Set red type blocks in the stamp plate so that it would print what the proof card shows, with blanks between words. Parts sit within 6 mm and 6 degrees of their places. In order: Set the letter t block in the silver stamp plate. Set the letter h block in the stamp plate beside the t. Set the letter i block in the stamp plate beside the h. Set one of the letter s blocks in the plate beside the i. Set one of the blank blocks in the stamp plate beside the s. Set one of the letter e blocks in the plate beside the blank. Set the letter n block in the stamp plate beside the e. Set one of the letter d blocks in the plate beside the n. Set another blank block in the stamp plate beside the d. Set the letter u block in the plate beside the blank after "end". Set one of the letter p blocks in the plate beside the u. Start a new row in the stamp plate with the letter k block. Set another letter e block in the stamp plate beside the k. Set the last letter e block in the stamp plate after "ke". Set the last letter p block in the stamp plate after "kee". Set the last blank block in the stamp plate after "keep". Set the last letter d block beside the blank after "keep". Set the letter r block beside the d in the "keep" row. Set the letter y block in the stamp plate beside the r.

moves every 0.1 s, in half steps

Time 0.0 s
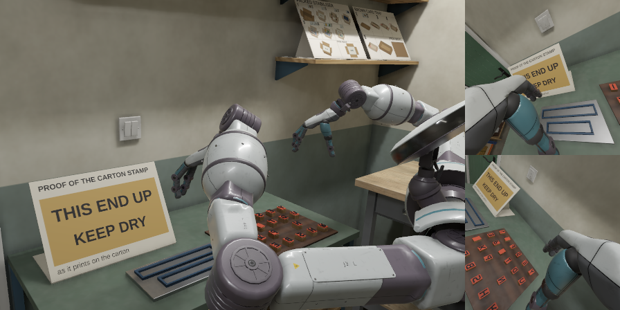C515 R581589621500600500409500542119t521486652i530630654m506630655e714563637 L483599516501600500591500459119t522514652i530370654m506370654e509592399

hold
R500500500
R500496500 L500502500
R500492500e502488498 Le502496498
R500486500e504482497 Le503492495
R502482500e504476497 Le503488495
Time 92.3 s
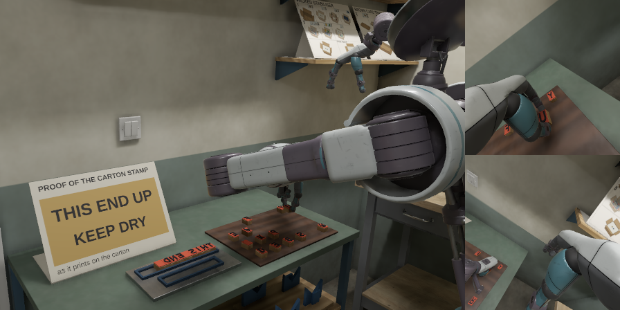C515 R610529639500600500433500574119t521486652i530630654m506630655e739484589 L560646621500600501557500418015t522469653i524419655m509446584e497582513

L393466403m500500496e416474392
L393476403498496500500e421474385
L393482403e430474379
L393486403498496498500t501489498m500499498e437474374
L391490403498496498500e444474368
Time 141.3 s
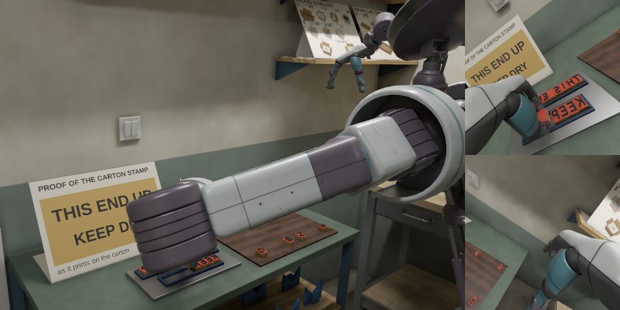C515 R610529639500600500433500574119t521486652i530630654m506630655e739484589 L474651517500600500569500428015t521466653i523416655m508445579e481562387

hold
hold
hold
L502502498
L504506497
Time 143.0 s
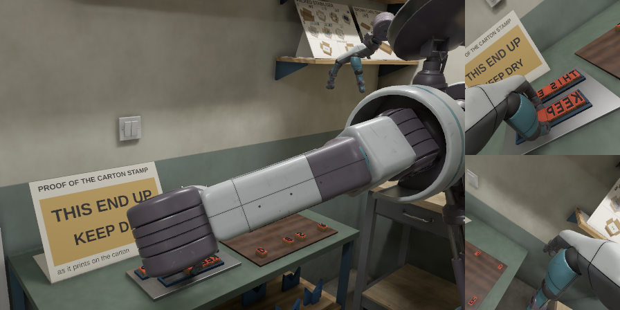C515 R610529639500600500433500574119t521486652i530630654m506630655e739484589 L475656517500600500569500428016t521466653i522415655m508445579e481564388

hold
Lt500501500
L500498500t500501500i500499500
L502486502t501503500i500497500
L507470505500502500500t500507500i499493500m500501504
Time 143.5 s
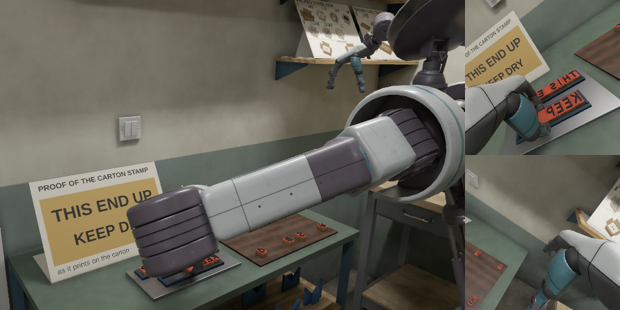C515 R610529639500600500433500574119t521486652i530630654m506630655e739484589 L475655517500600500569500427019t521469653i522413655m508445579e481564388

L523450514t500508500i499493499m500500507
L544440526500504500500i499496499m500499509
L576442544500506500500i500499500m500500508
L603456559498506500500m500500507e476534564
L619474568498504500500m500501504
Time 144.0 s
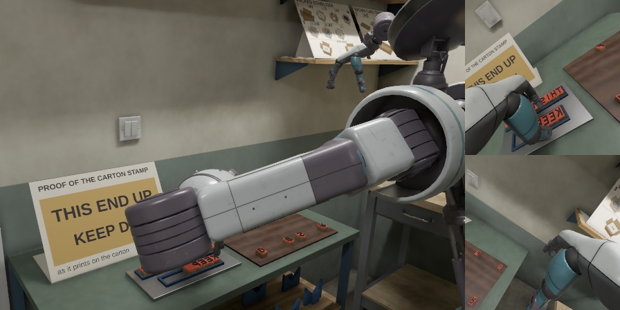C515 R610529639500600500433500574119t521486652i530630654m506630655e739484589 L492642527500600500566500425029t521476653i522407655m508446591e479566394

L620488572498504500500
L622504570500506500500m500500501
L620514570500506500500m500500501e492580618
L612528564500506500500e503578618
L599536558e511574608
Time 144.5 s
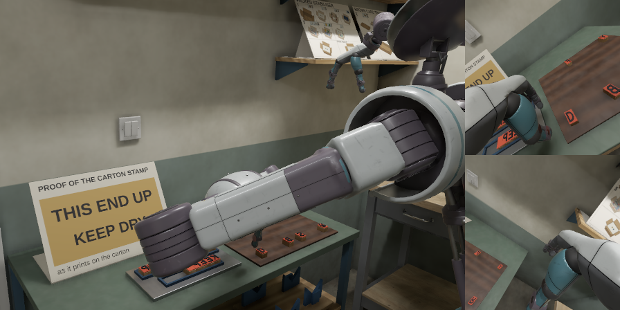C515 R610529639500600500433500574119t521486652i530630654m506630655e739484588 L521645544500600500563500422029t521476653i522407655m509446592e476585422

L575544542500504500500e517562576
L548542529500504500500
L523532514500506500500
L509518502500506498500
L500506498
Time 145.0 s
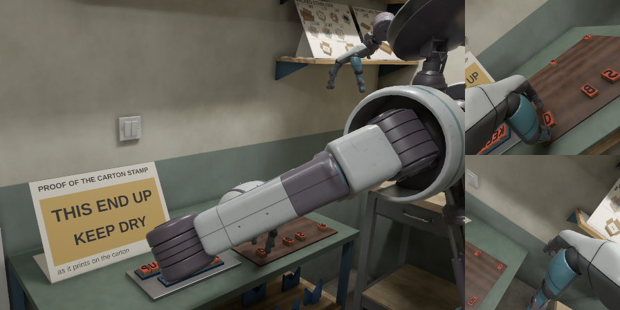C515 R610529639500600500433500574119t521486652i530630654m506630655e739484589 L530653549500600499560499420029t521476653i522407655m509446593e479595433

hold
hold
L500500502
hold
L502506502t500497500i500505500
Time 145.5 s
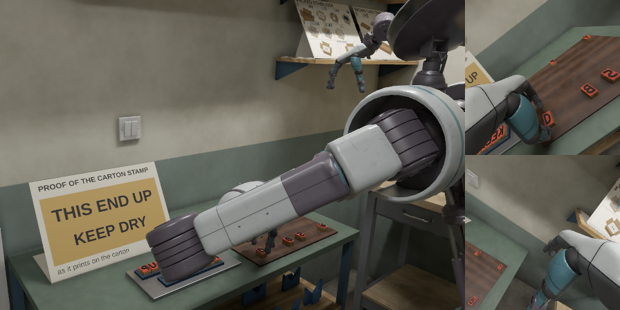C515 R610529639500600500433500574119t521486652i530630654m506630655e739484589 L530653549500600500560499420029t521476653i522407655m509446593e479595432

L507516505500498500500t500495500i500506500
L509524504i500506500
L507524503500498500500t500496500i501506500
L502516500t500497500i501506500
Lt500497500i501506500
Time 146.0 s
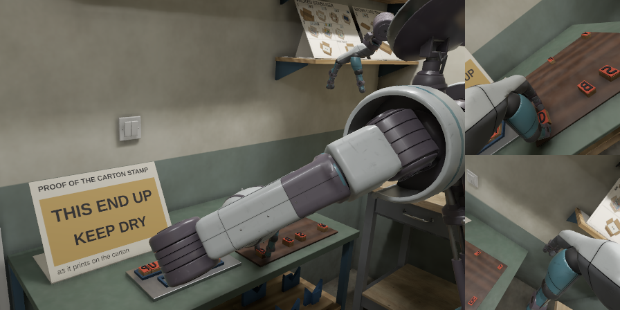C515 R610529639500600500433500574119t521486652i530630654m506630655e739484589 L531657550501600500561499420018t521470653i523416655m509446593e480598433

Lt500496500i501506500
Lt500501500i500502500
Lt500496499i500505498m500500499
L500498500t501492498i501509497m500500496
L498486500t501489498i501510497
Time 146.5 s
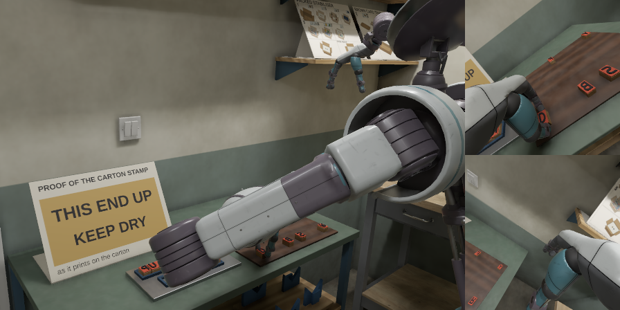C515 R610529639500600500433500574119t521486652i530630654m506630655e739484589 L531657550501600500561499420016t521469653i523419654m509446590e480598433

L493472497500502500500m500500496
L482456489500512502500t501489498m500500496e482458479
L470450481500524500500m500500496
L456450474500542500500m500500496
L451460469500558498500
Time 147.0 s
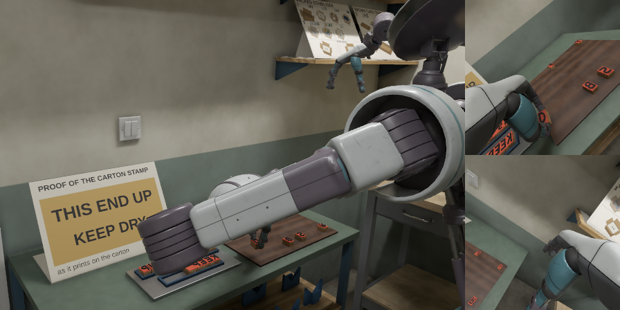C515 R610529639500600500433500574119t521486652i530630654m506630655e739484589 L525647546499600500543500410016t521469653i523419654m509446584e476587425

L449468469500568498500t501490498m500500496
L452476471500572498500
L452482473500570498500m500500496e492418438
L455486476502564498500e495430454
L457490478501560496500m500499498e496442470
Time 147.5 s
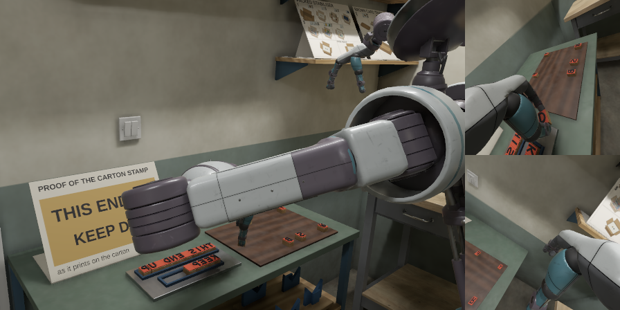C515 R610529639500600500433500574119t521486652i530630654m506630655e739484589 L513642539499600500486500401016t521469653i523419654m509446579e473566408

L459490477499558496500e497450482
L459492477500558498500e497464493
L459494477500556498500e496476501
L459498477498558498500e495492505
L457496476498562498500e493494518
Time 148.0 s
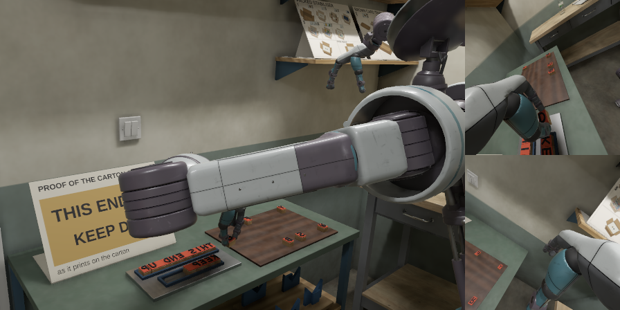C515 R610529639500600500433500574119t521486652i530630654m506630655e739484589 L503640533499600500441500420016t521469653i523419654m509445579e472558405

L454496474500568498500e491494528
L447498470498576498500
L441500467498584498500
L438504465498590498500
L436506466498592500500e485508568
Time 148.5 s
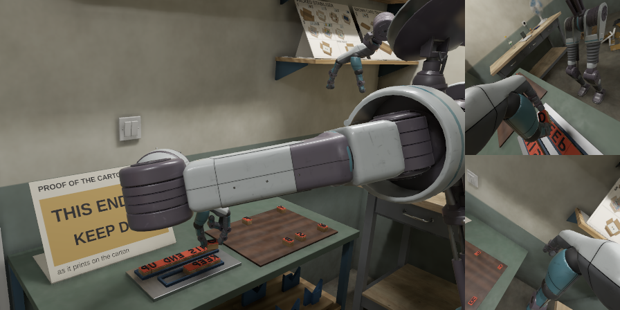C515 R610529639500600500433500574119t521486652i530630654m506630655e739484589 L489639525500600502403501476016t521469653i523419654m509445579e470559413

L438510465496592501500
L438510465496592503500
L440514465494590503500
L441518467494586503500e491500557
L445526470494576503500e493498548
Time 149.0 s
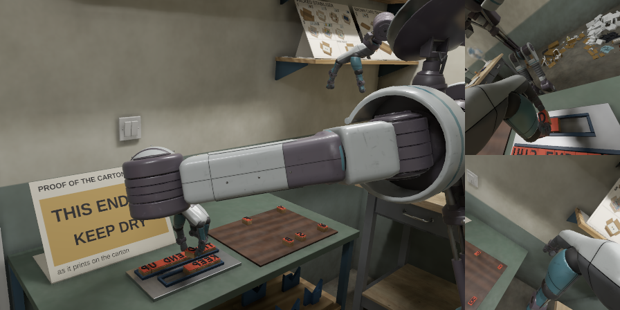C515 R610529639500600500433500574119t521486652i530630654m506630655e739484589 L474643517501600502413500549016t521469653i523419654m509445579e468560427

L452536473496562503500
L468532480496546503500
L486524491496530503500
L496510499498516502500
hold
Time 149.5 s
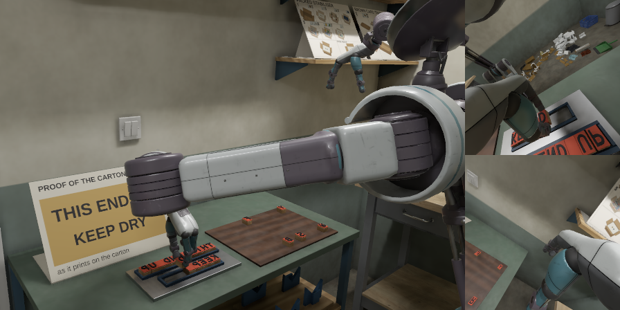C515 R610529639500600500433500574119t521486652i530630654m506630655e739484589 L469648514500600501431500572016t521469653i523419654m509445579e467561432

hold
hold
L499510496498502502500
L497520493500504502500
L499528494
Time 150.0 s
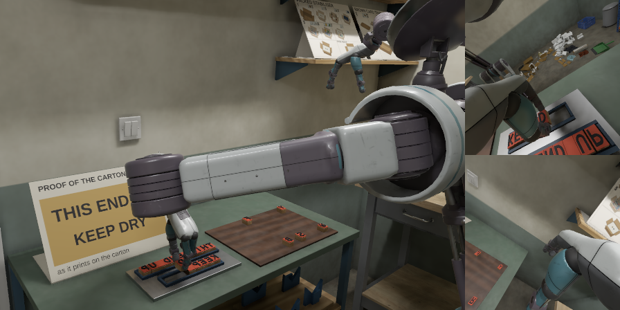C515 R610529639500600500433500574119t521486652i530630654m506630655e739484589 L468651513499600501432499574016t521469653i523419654m509445579e467562432

L498528498
L500524500500502500500
L500516500
L503508504
L505506505
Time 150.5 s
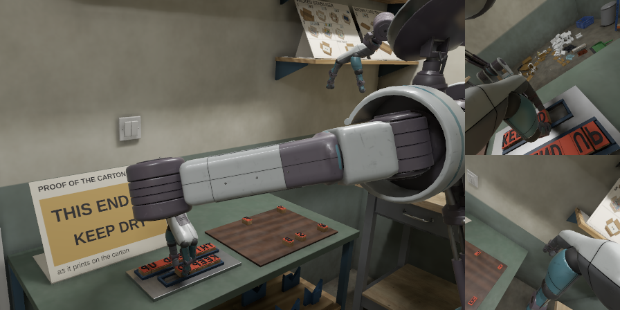C515 R610529639500600500433500574119t521486652i530630654m506630655e739484589 L469655513499600501433499574016t522468653i523419655m509445579e468564433

L505506505
hold
hold
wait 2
Lt500495499i501505499
L498502502t500499500i500501500
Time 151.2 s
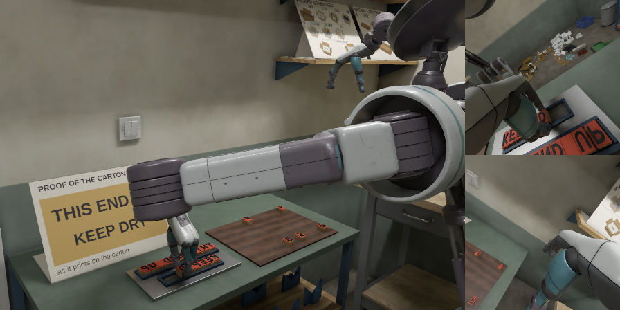C515 R610529639500600500433500574119t521486652i530630654m506630655e739484589 L469656513499600501433499574016t522468653i523418655m509445579e468565434

Lt500501500i500499500
L500502500
L500500500t500502500i500500499
L500496500t500502500
L502486502t500505500i499495500m500500501
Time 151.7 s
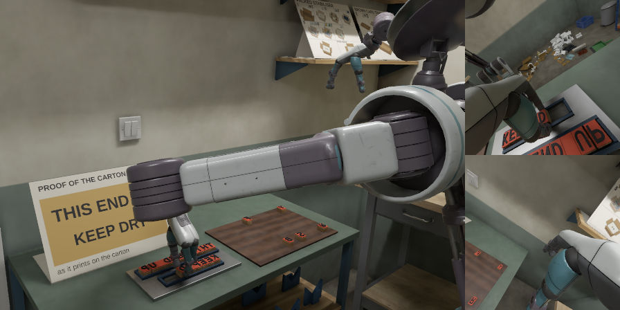C515 R610529639500600500433500574119t521486652i530630654m506630655e739484589 L469656513499600501433499574019t522470653i523416654m509445579e468565434

L509472506t500507500i499490500m500501507e496484501
L526456519i499492500m500500507e496480509
L548448536t500503500m500500507e496484521
L579448558m500500507e496494542
L600456572m500501506e498502562
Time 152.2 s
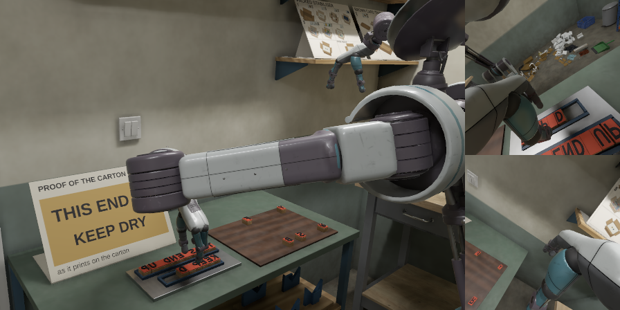C515 R610529639500600500433500574119t521486652i530630654m506630655e739484589 L478645520499600501433498574030t521476653i522408654m509445588e467561437

L612468582500502498500m500500505e501508577
L615474586500502498500e505510587
L616484585e509516596
L616488585e513518599
L617492587e520518604
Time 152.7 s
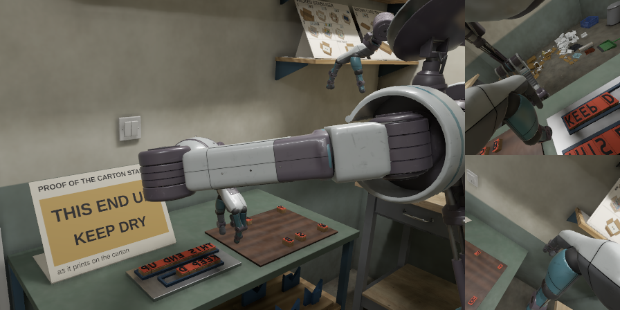C515 R610529639500600500433500574119t521486652i530630654m506630655e739484589 L507639541499600500434499575030t521477653i522407654m509445593e468564459

L617496587502502498500e525520607
L616500585e532522610
L618502585e538522611
L617502587e546520611
L617506587500502500500e554520612
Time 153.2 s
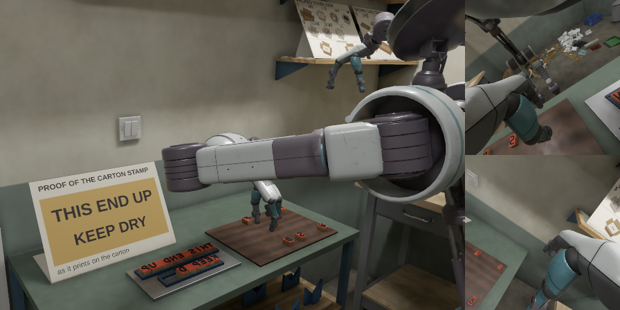C515 R610529639500600500433500574119t521486652i530630654m506630655e739484588 L536639562499600500435499576030t521477653i522407654m509445593e477569487

L616512585e560522611
L616512585e566522609
L616514585e571522604
L616516585e581520600
L616520585502502498500e588518597
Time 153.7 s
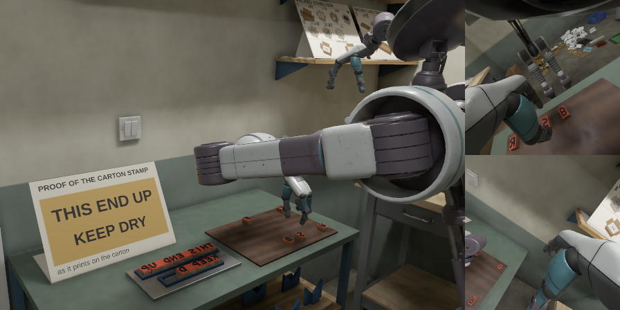C515 R610529639501600500433500574119t521486652i530630654m506630655e739484589 L565642583499600499435500576030t521477653i522407654m509445593e495574515

L614524584e594518594
L607530579e594520584
L593532571e589518570
L572532555
L550532537504502499500
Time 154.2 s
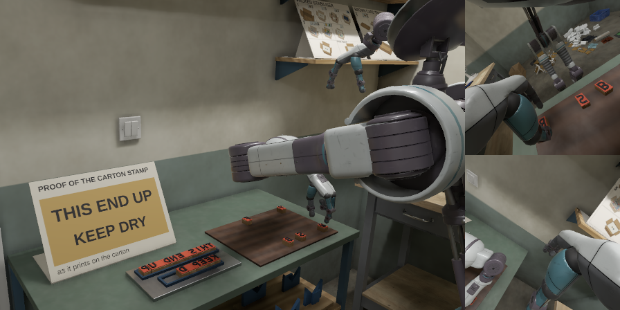C515 R610529639500600500433500574119t521486652i530630654m506630655e739484588 L591649602500600499436501577030t521476653i522407654m509445593e518578535

L524526520
L508516509
hold
hold
L500500500
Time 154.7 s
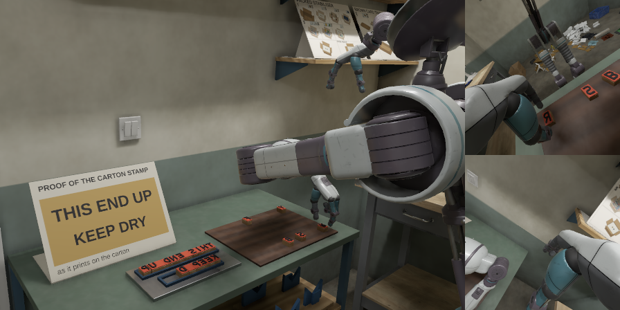C515 R610529639500600500433500574119t521486652i530630654m506630655e739484589 L594652604500600500437500577030t521476653i522407654m509445593e522580537

hold
hold
L497512494500498500500t500497500i500502500
L496522491500496500500t500495500i500504500
L497526493
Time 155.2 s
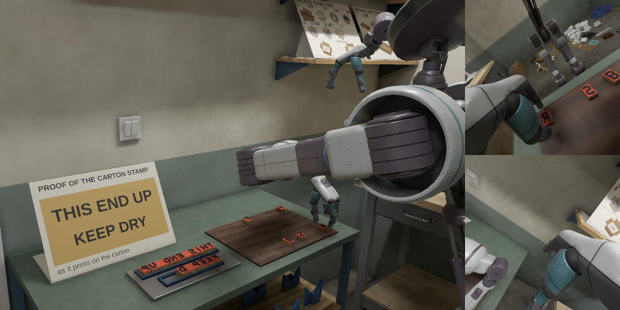C515 R610529639500600500433500574119t521486652i530630654m506630655e739484589 L594654603500600500436500577027t522474653i522409654m509445593e521582536

L498518498t500496500i501504500
L500510500t500497500i501503500
Lt500497500i501503500
Lt500497500i500503500
Lt500497500i500503500
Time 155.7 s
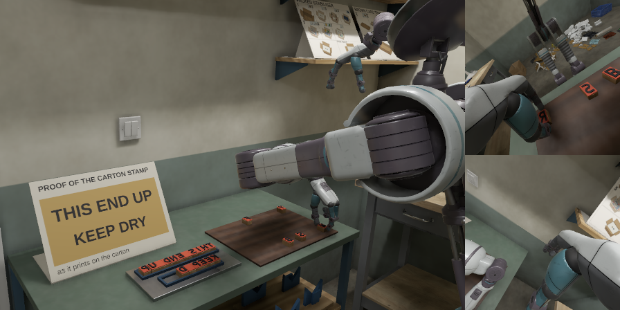C515 R610529639500600500433500574119t521486652i530630654m506630655e739484589 L594657603500600500435500576019t522469653i523414654m509445593e521583535

Lt500497500i500503500
Lt500496500i500503500
L498494500t499500500i500499500
L495480497t500497499i500503499m500500499e490484500
L483464487500494500500t501493498i501507498m500501496
L464450472500482500500t501491498i501509498
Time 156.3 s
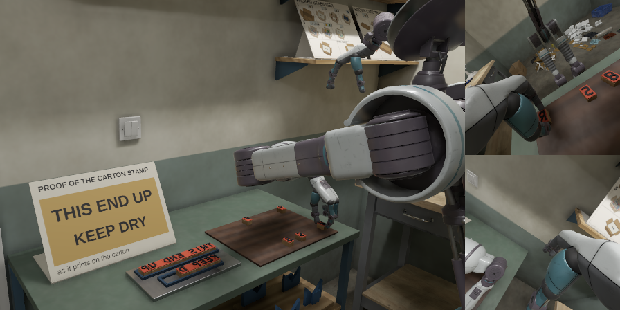C515 R610529639500600500433500574119t521486652i530630654m506630655e739484588 L592653602500600500435500576016t522467653i523416654m509445591e519581535

L438448455500466500500m500500496
L412450438500450500500m500500496e383486401
L396460427500438498500i501508499m500500496e371488370
L391468419498430498500t501491498m500500496e374490347
L391476419498424498500m500500496e388494332
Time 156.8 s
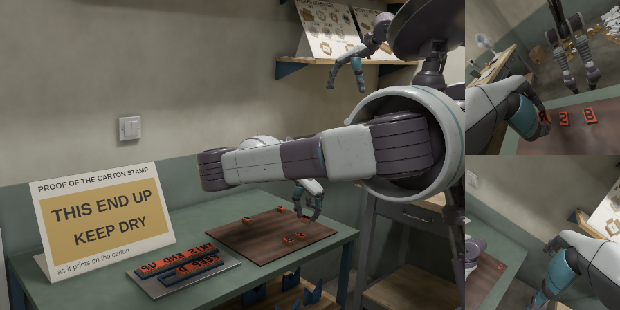C515 R610529639500600500433500574119t521486652i530630654m506630655e739485589 L572642588499600501409499541015t522466653i523417654m509446585e492577509

L391480419500422498500i501509498m500500496e400490324
L391488419500424498500e415488317
L390490417500424498500m500499497e431484316
L390494417500424498500e448480315
L390498417500424498500e462476314
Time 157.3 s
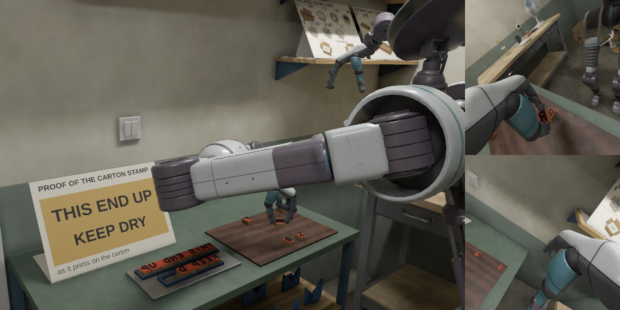C515 R610529639500600500433500574119t521486652i530630654m506630655e739484589 L544639568499600500403499476015t522466653i523417654m509445580e472573464

L391498419502424498500e475470319
L391498421502424500500e488466325
L393502419500424500500e502466333
L391502421500424500500e514462342
L391506419500424500500e522462353
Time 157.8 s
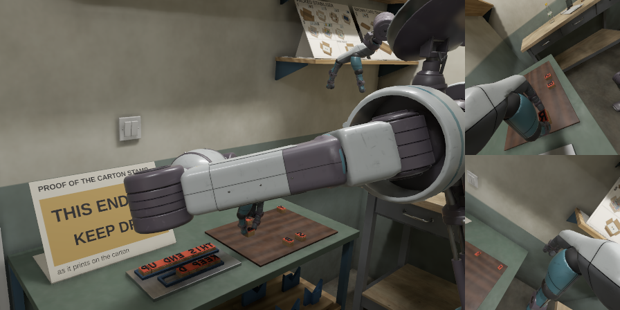C515 R610529639500600500433500574119t521486652i530630654m506630655e739484589 L517639548500600499439499421015t522466653i523417654m509445579e469565422

L391510419500426500500e529464364
L391512419500426500500e533466377
L391512421500424502500e536466391
L393516421500424502500
L393520421500424502500
